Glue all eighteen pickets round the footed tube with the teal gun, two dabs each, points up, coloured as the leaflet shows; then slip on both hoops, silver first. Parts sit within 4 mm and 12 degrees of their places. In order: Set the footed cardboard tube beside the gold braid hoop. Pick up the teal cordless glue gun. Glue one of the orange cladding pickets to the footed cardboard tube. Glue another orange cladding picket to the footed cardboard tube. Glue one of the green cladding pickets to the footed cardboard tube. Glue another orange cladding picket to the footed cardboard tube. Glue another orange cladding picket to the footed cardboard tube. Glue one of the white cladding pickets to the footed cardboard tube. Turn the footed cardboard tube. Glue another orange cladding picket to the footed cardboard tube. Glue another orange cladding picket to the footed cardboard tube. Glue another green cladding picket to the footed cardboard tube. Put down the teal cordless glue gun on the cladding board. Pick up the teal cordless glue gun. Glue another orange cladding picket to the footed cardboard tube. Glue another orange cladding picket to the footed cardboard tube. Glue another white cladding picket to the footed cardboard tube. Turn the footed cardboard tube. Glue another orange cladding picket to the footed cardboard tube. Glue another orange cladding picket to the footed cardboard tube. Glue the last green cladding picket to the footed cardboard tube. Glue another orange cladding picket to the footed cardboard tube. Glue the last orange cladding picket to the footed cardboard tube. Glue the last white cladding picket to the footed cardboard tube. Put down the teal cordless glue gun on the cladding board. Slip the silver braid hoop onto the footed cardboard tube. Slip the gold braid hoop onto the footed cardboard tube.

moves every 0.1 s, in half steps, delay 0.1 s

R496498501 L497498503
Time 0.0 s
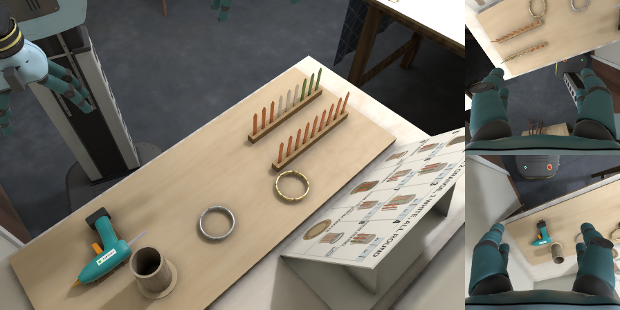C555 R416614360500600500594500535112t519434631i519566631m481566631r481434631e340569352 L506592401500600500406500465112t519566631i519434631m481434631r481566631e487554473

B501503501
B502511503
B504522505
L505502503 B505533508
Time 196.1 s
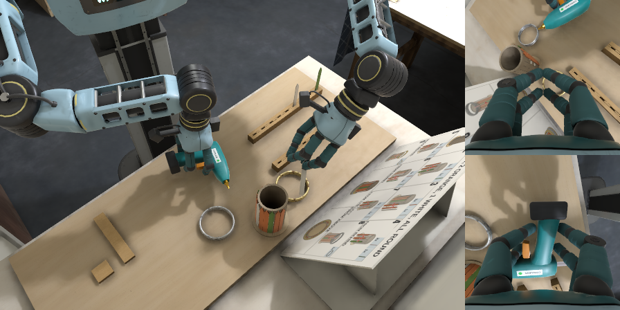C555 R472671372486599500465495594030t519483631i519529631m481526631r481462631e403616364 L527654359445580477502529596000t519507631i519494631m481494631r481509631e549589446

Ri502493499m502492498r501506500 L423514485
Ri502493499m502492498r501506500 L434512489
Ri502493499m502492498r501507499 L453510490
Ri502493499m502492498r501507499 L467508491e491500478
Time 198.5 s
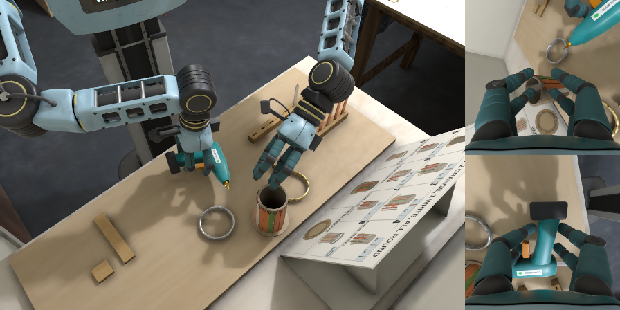C555 R472671372486599500465495594030t519483631i519529631m481526631r481462631e403616364 L511656351444558441502572569024t519520631i519480631m481480631r481520631e552598455

Ri502493499m502492498r501506499 L497496495e496506493
Ri502493499m502492498r501506500 L495498495e497506495
Ri502493499m502492498r501506500 Le497504497
Ri502493499m502492498r501506500
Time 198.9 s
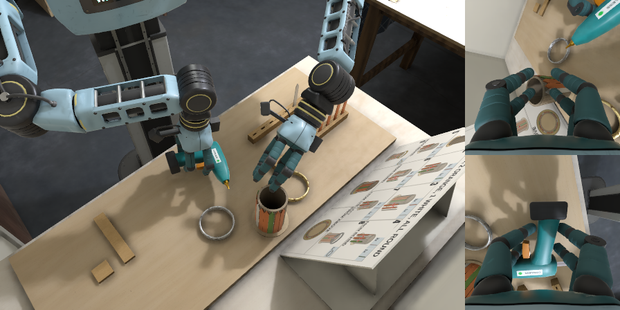C555 R472671372486599500465495594030t519483631i519529631m481526631r481462631e403616364 L511656349444558441502572569024t519520631i519480631m481480631r481520631e552598454

Ri502493499m502492498r501507499
Ri502493499m502492498r501507499
Ri502493499m503492498r501507499 L498498500
Ri502493499m503492498r501506500
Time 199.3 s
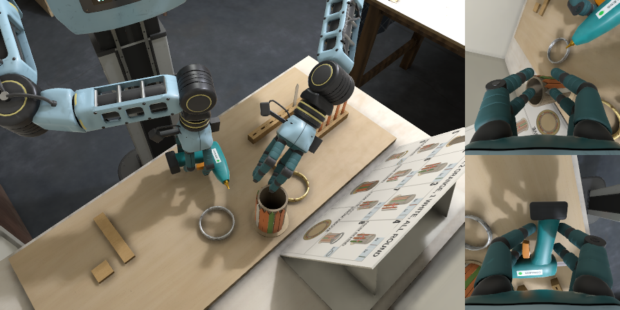C555 R472671372486599500465495594030t519483631i519529631m481526631r481462631e403616364 L511656349444558441502572569024t519520631i519480631m481480631r481520631e552598454

R490498494500496500500i502493499m503492498r501506500 L496494501503500497500t500509500i500491500m500491500r500509500
R476498475500482500500i502493499m503492498r501506500 L495488503512500489500t500521500i500479500m500479500r500521500
R459498456500470500500i502493498m503492498r501507499 L493480506522500480500t500521500i500479500m500479500r500521500
R450498442500462500500i502493499m503492498r501507499 L491476506527500473500
R449498438500460500500i502493499m503492498r501507499 L493476504531500472500e484428458
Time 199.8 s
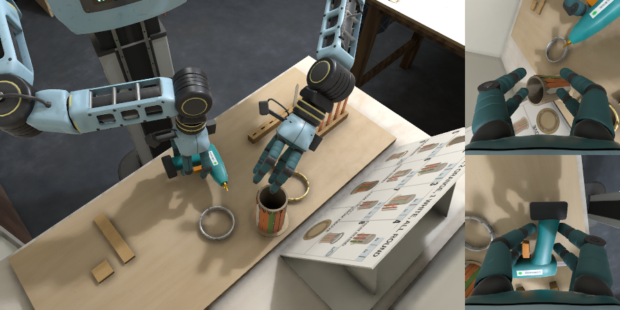C555 R469671368486599499457495590030t519483631i519529631m481526631r481462631e400615362 L511655350447564444505568573057t519537632i519464632m481464632r481535632e552594452

R451498438500458500500i502493499m503492498r501506500 L496476499531500472500e477432452
R455498437500458500500i502493499m503492498r501506500 L501478494531500472500e469438446
R458498436500458500500i502493499m503492498r501506500 L501484487530498470500
R460496435500460500500i502493499m503492498r501507499 L502488483528498471500
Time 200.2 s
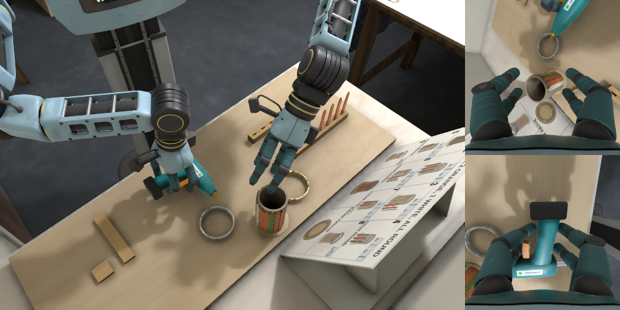C555 R460671356487599495434495575030t519483631i519529631m481526631r481462631e389612359 L511651350460582459516550585069t519543631i519458631m481458631r481542631e547580443

R462496433500460500500i502493499m503492498r501507499 L501494479529500473500
R464498434498460500500i502493498m503492498r501507499 L503498477529500473500r500501500
R468498433498458500500i502493498m503492498r501506499 L503502477531500472500
R470498433498458500500i502493499m503492498r501506500 L503502477528498471500
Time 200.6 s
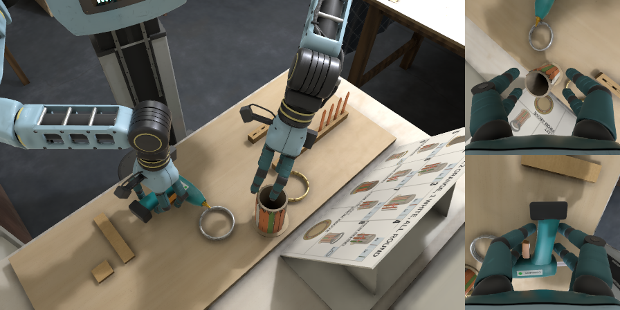C555 R453671344488599492418494557030t519483631i519529631m481526631r481462631e384609357 L512651346475593474522532592069t519543631i519457631m481458631r481543631e538576431

R472498433500458500500i502493499m503492498r501506500 L503504477529498473500
R476498434500460500500i502493499m503492498r501506500 L501504477529498473500
R478496433500460498500i502493499m503492498r501507499 L501504477529500473500
R483496442498466499500i502493499m503492498r501507499 L500504482525500476500
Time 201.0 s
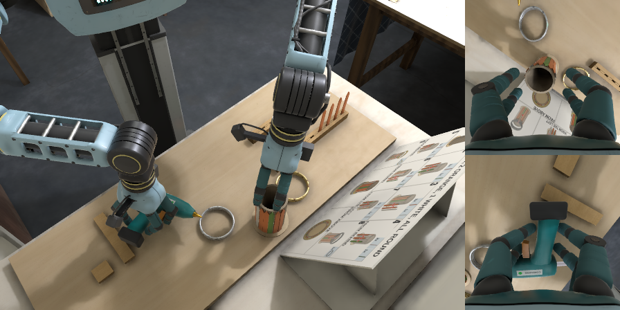C555 R449671332490599490406494535030t519483631i519529631m481526631r481462631e380607357 L514652342491599491525511596069t519543631i519457631m481458631r481543631e526578420

R488496464498478499500i502493499m503492498r501507499 L500502490515500484500
R495498487498490500500i502493499m503492498r501506500
Ri502493499m503492498r501506500
Ri502493499m503492498r501506500 L501498506500500498500
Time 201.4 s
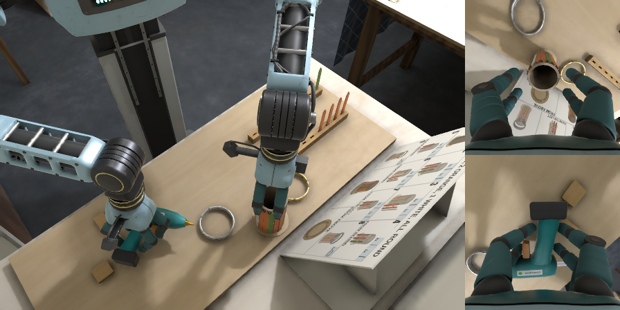C555 R447671325492599488403494522030t519483631i519529631m481526631r481462631e380606356 L514652340499600500525500597069t519543631i519457631m481458631r481543631e520580415

Ri502493499m503492498r501507499
Ri502493499m503492498r501507499
Ri502493499m503492498r501507499
Rt499505498i502493499m503492498r501506500
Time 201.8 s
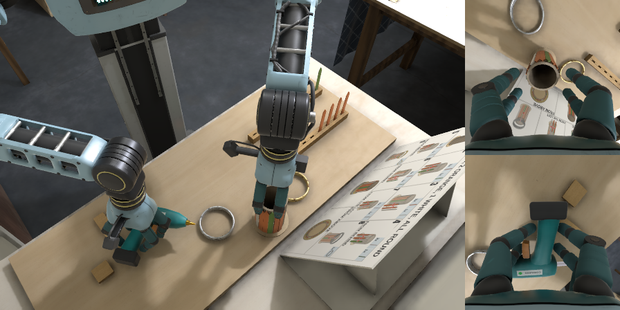C555 R447671326491599488403494522030t519483631i519529631m481526631r481462631e380606356 L514652340500600500525500597069t519543631i519457631m481458631r481543631e519580415

Ri502493499m503492498r501506500
R501496506i502493498m503492498r501506499 L503498505
Ri502493498m503492498r501507499
Ri502493498m503492498r501506499
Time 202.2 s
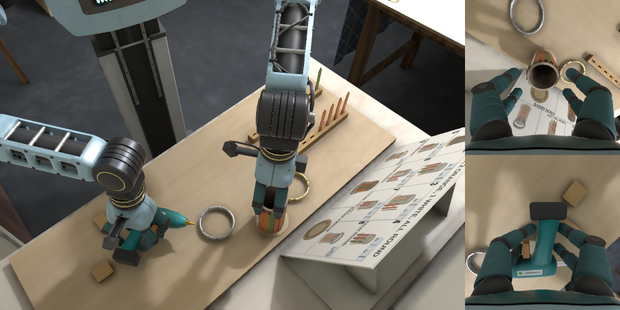C555 R447671326491599488403494522030t518483631i519529631m481526631r481462631e380606356 L514652340500600500525500597069t519543631i519457631m481458631r481543631e519580415

Ri502494499m503492498r501506500
Ri502494499m503492498r501506500
Ri502494499m503492498r501506500
Ri502493499m503492498r501506499 L499500504
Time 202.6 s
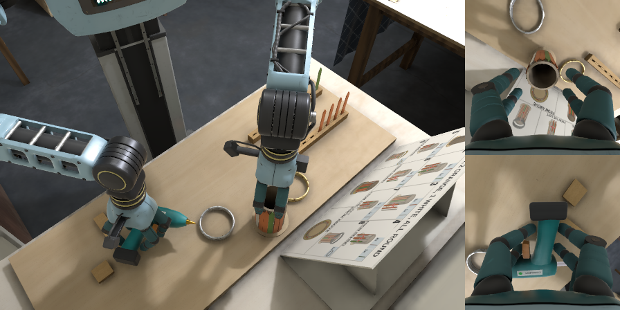C555 R447671326491599488403494522030t518483631i519529631m481526631r481462631e380606356 L514652340500600500525500597069t519543631i519457631m481458631r481543631e520580415

Ri502493499m503492498r501506499 L499514504
Ri502493499m503492498r501506499 L501532504
Ri502493499m502492498r501506500 L501546504
R500498502i502493499m502492498r501506500 L501548504t500497500i500503500m500503500r500497500
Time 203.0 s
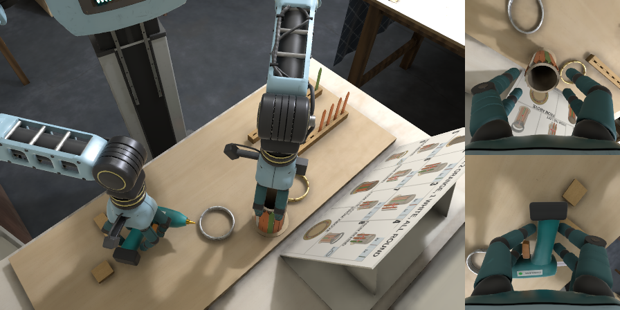C555 R447671326491599488403494522030t518483631i519529631m481526631r481462631e380606356 L515656340500600500525500597069t519543631i519457631m481458631r481543631e519582415

Ri502493499m502492498r501506500 L499534504t500489500i500511500m500511500r500489500
Ri502493499m502492498 Lt500489500m500511500r500489500
Ri502493499m502492498 L499504504t500500499i500501500m500501500r500499500
Ri502493499m502492498 Lt500497499i500506499m500506499r500495499
